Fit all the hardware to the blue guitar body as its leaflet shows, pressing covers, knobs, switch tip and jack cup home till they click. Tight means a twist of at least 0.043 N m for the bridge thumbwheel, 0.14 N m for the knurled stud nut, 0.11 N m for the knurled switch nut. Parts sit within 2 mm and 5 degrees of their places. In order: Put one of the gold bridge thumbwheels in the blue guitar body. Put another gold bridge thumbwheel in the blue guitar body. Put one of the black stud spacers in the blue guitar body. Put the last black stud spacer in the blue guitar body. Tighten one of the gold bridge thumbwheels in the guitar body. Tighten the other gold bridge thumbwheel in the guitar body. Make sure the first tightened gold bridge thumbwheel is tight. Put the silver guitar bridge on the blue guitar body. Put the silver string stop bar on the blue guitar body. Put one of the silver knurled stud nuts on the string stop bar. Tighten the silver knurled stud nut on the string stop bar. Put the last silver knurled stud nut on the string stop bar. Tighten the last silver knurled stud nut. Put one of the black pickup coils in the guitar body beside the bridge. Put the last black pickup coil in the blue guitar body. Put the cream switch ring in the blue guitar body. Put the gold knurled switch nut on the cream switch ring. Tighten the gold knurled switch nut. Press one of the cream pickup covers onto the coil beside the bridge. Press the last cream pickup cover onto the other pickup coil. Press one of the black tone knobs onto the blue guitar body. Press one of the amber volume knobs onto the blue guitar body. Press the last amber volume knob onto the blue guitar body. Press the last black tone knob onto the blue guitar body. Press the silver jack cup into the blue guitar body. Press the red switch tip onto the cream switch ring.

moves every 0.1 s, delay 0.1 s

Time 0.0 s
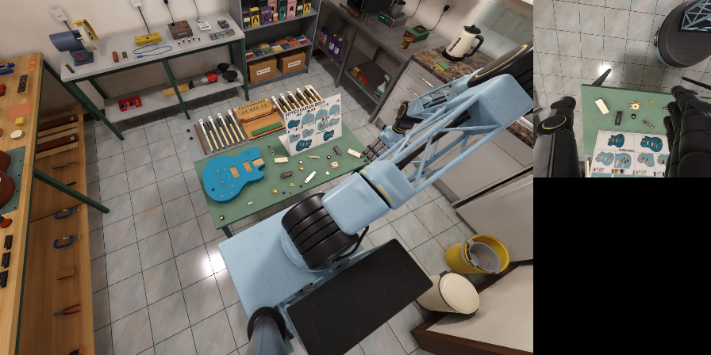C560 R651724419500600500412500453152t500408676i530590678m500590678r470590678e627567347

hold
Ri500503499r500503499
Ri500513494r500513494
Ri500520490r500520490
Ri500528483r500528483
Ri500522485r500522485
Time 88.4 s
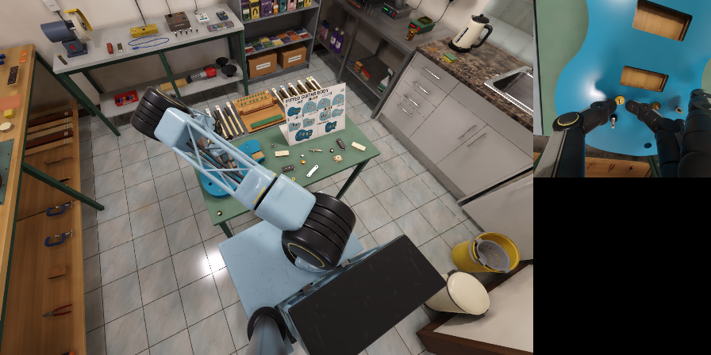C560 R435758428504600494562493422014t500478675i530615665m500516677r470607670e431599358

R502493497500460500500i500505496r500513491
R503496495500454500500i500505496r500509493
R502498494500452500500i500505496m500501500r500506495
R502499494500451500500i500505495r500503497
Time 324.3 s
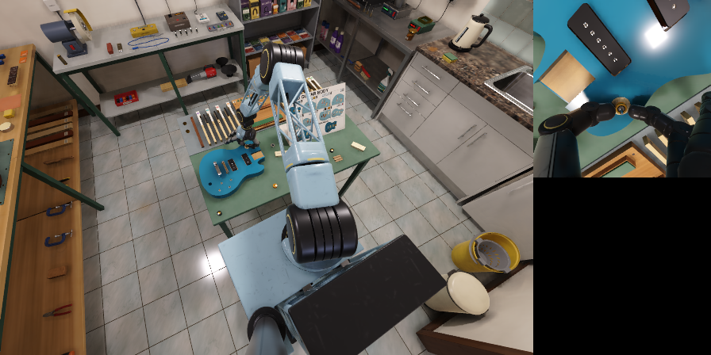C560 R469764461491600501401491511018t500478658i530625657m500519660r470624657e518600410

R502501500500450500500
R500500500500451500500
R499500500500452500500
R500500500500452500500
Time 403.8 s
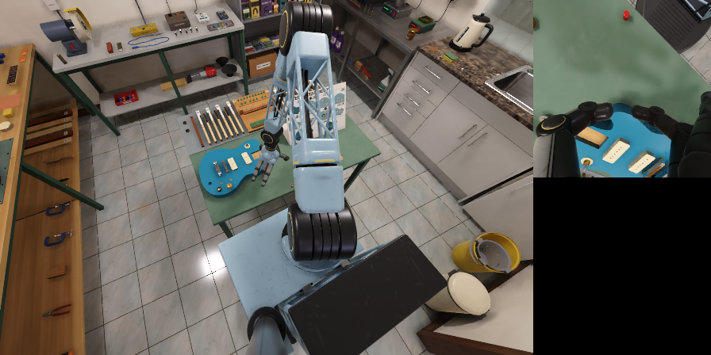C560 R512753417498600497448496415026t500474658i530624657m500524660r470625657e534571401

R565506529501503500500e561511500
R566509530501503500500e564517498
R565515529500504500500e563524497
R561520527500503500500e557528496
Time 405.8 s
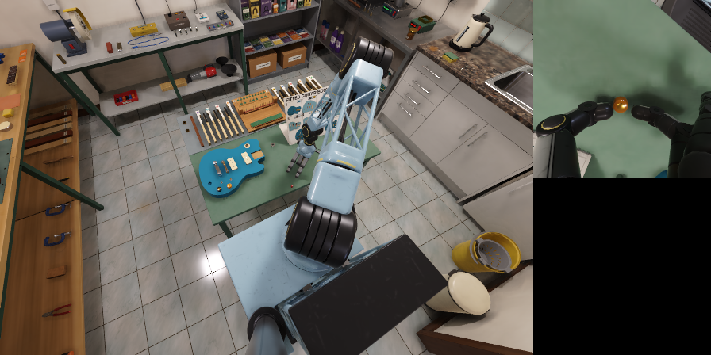C560 R558771437498600497441496420027t500474658i530624657m500524660r470625657e573593402

R500504500
R500503500
hold
hold
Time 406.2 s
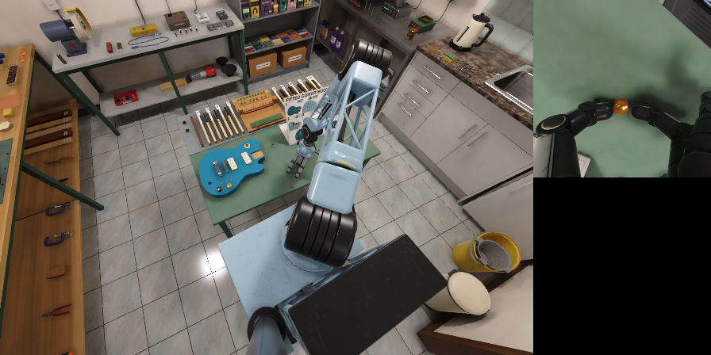C560 R558773437498600497441497420027t500474658i530624657m500524660r470625657e573594402

Rt500503499m500498500
Rt500506499m500495500
Rt500505500
Rt500504500m500495500
Rt500503500m500495500
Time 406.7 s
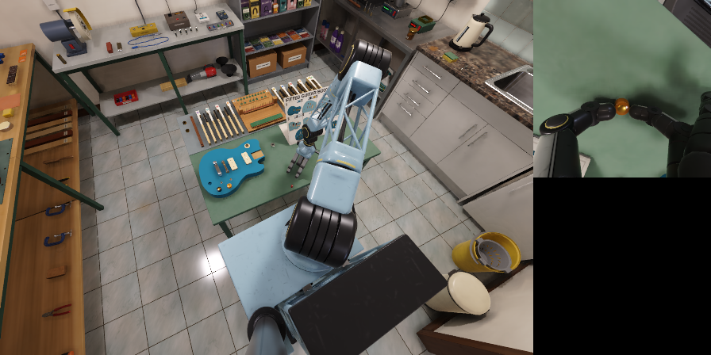C560 R558773437498600497441497420017t500479658i530624657m500520660r470625657e573594402

Rt500498500m500499500
Rt500499499i500498502m500498499r500497503
Ri500494505r500494505
Rt500501499i500493506m500497499r500493506
Ri500494505r500494505
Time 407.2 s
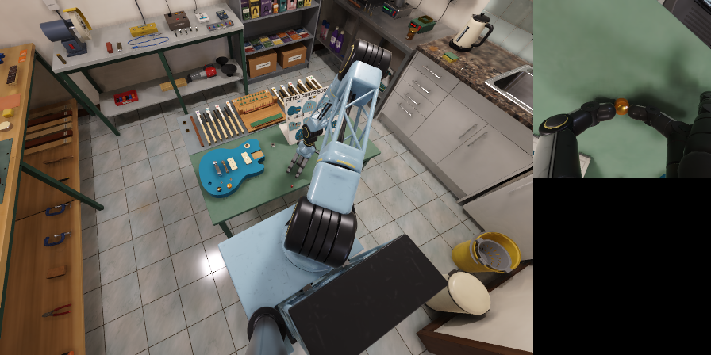C560 R558773437498600497441497420017t500478658i530621660m500518660r470621660e573594402

Ri500494504r500494504
Ri500496503r500495503
Ri500497502r500497502
R500499500
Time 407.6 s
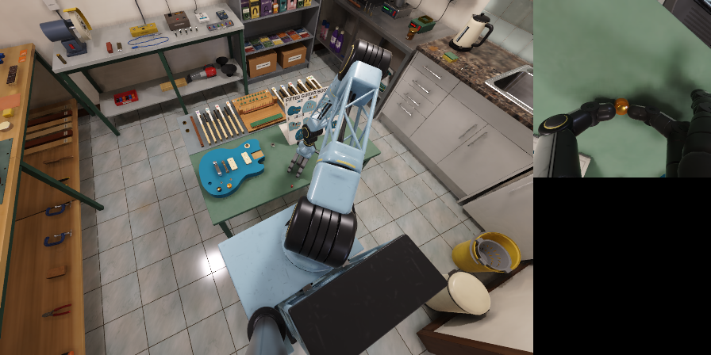C560 R558773437498600497441497420016t500478658i530614665m500518660r470613665e573594402

R499493500
R497485499
R492473497
R482466494
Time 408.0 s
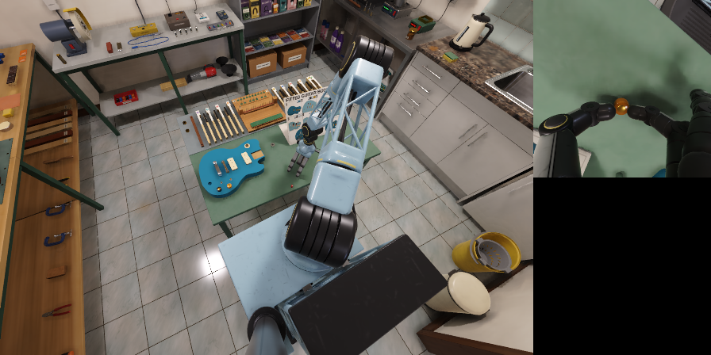C560 R556767436498600497441497420016t500478658i530614666m500518660r470614666e572589401

R463466488
R445471482
R435478478
R433484477499499500500
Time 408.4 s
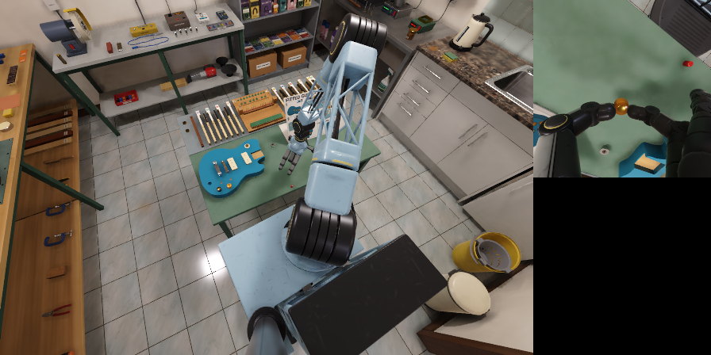C560 R537755430498600498441497420016t500478658i530614666m500518660r470614666e555575401

R433489477
R433491477
R432494477
R431496477
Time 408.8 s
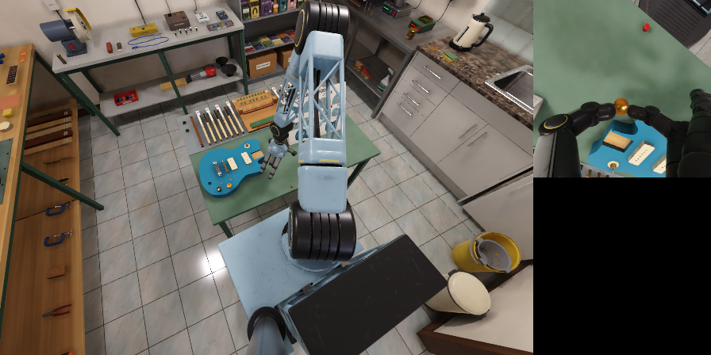C560 R510751420498600497441497419016t500478658i530614666m500518660r470614666e529569401

R432499477499499500500
R432499477
R432500477
R431500477
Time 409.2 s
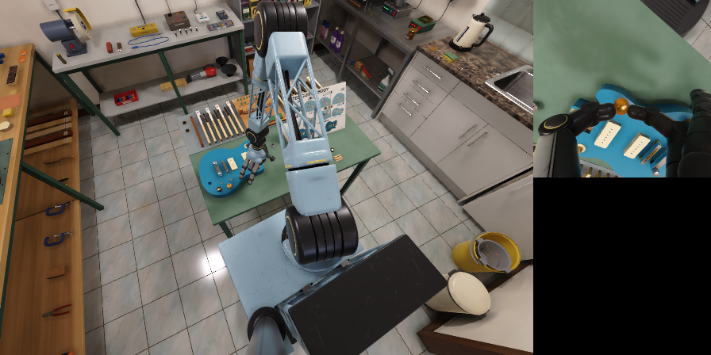C560 R482750411498600497442496419016t500478658i530614666m500518660r470614666e503568397

R432502477500499500500
R435505478
R444510480
R457513485e460514487
